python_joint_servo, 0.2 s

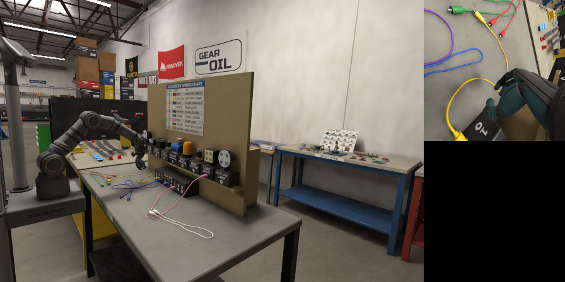R joints -6 34 5 86 20 46 -107, 553 119 959, 34 -29 -89, -11 93 -35, 14, tips 14 21 90, 14 58 91, 5 36 62. Torso joints 579. Base. Camera -22 -1256 1383, 64 76 -15, 77 -64 4
arm.servo_j([-0.111, 0.602, 0.084, 1.506, 0.343, 0.795, -1.875])
arm.gripper.move(0.014)
arm.move_thumb(0.014, 0.021, 0.090)
arm.move_index(0.014, 0.058, 0.091)
arm.move_middle(0.005, 0.036, 0.062)
torso.move(0.579)
base.move(0.000, 0.000, 0.000)

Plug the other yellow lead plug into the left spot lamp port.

arm.move_thumb(0.015, 0.020, 0.090)
base.move(0.000, 0.054, 0.001)
